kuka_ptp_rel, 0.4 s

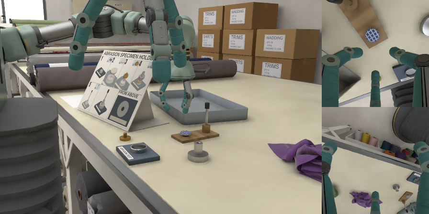R joints 157 69 -121 109 -119 149 69, 325 -408 306, 0 0 -100, 0 100 0, 142, tips 0 -82 147, 71 41 147, -71 41 147. L joints 107 17 -110 68 -100 100 -65, 598 114 113, -1 0 -100, 16 -99 0, 56, tips 0 38 147, 30 -17 147, -30 -17 147. Torso joints 260. Base. Camera 227 -770 339, 32 92 -23, 94 -33 1

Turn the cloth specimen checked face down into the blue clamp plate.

L: PTP_REL {A1 -0.58, A2 0.30, A3 -0.17, A4 -0.75, A5 -0.14, A6 -0.55, A7 -0.11}
L: GRIP(45.3)
L: SET_thumb({thumb_x 0.0, thumb_y -2.9, thumb_z 0.0})
L: SET_index({index_x -2.4, index_y 1.0, index_z -0.3})
L: SET_middle({middle_x 2.4, middle_y 1.0, middle_z -0.3})
